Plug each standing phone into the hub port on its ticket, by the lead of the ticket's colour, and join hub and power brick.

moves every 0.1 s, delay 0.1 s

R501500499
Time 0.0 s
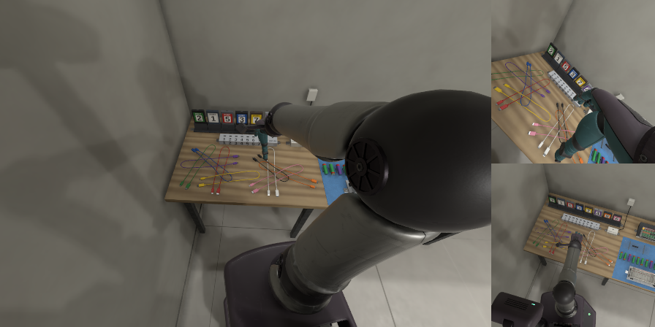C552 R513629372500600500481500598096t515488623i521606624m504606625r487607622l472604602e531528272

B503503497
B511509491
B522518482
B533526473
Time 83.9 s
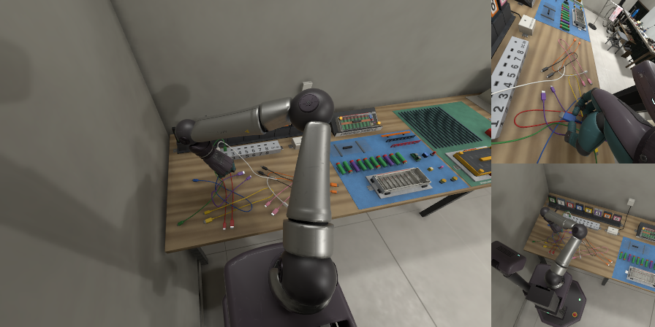C552 R475657364483597514593521470005t518533607i518560608m506545562r490543555l477542551e536570343

R509503501489521510500
R507504501489521511500
R506504502489520511500
R505505502489520512500
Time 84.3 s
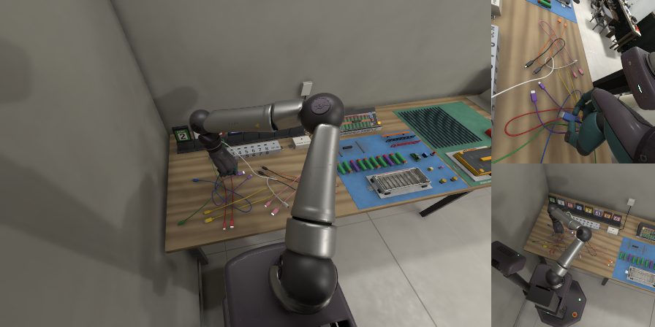C552 R478658365475596508581525447005t518533607i518560608m506545562r490543555l477542551e543573344

R505505503489520512500
R505505503489520512500
R504505503489520512500
R503504504490520513500
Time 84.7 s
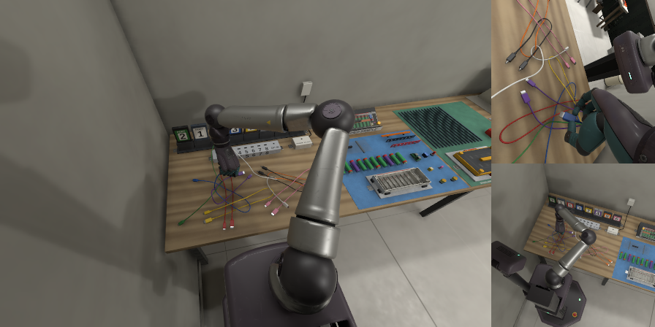C552 R478659365464593503564527428005t518533607i518560608m506545562r490543555l477542551e551578344

R503504504490520513500
R503503505491520513500
R503502505491520513500
R503500506492521514500
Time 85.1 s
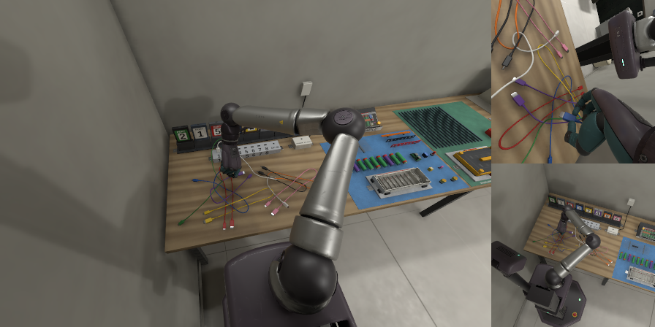C552 R479661367452588503543527414005t518533607i518560608m506545562r490543555l477542551e560583344

R503499506492521514500
R503497506493521514500e535527491
R503496506493521514500e536533490
R503494506493521513500e536534488
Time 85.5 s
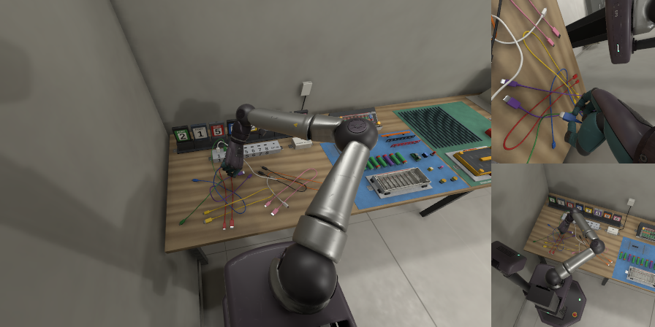C552 R479660370439579509515523404005t518533607i518560608m506545562r490543555l477542551e572592341

R504493506494521513500e534533486
R504491506495521513500e533534484
R504490506495522513500e533532481
R504489507496522513500e531533480
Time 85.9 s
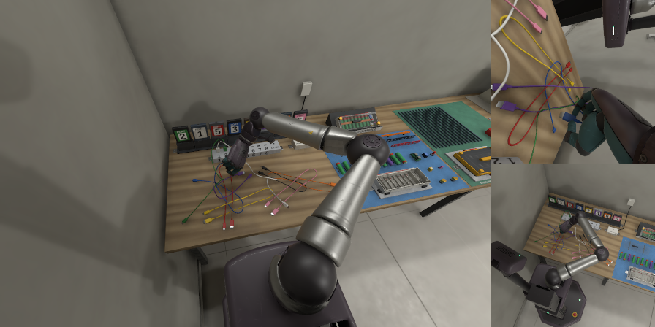C552 R479658372433572518493518402005t518533607i518560608m506545562r490543555l477542551e580600337

R504489507496523512500t501513494i503488493m500500501r500500501l501500500e530533478
R504489508497523512500t500511494i502489494
R504489508498523511500
R505489509499523511500t501511495
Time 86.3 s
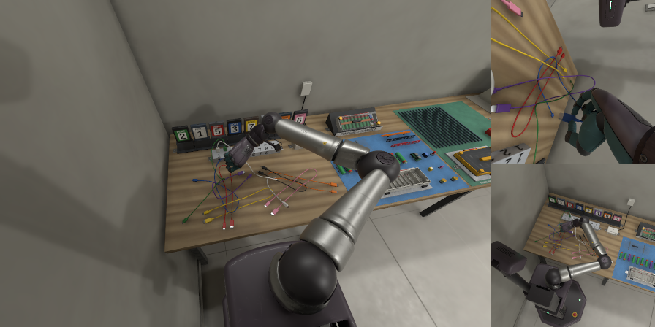C552 R480654375430564532467512406004t517533607i519560608m506545562r490543556l478542551e590609330

R504489509499523510500
R504490510500524510500
R504491510500524509500
R504493512501524509500
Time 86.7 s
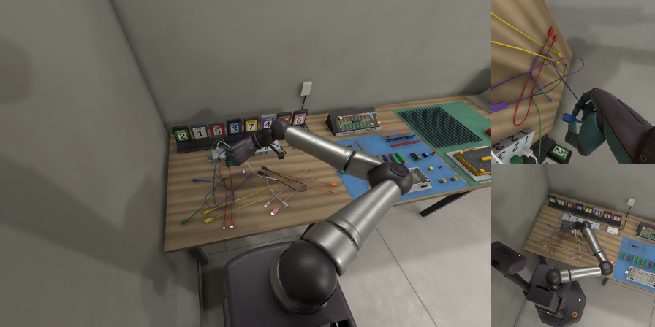C552 R482650379435556552441506420005t516533607i518560608m506545563r490543556l478542551e598612321

R503494513502525508500
R502497516503525507500
R501499517503525505500
R501503521503525505500
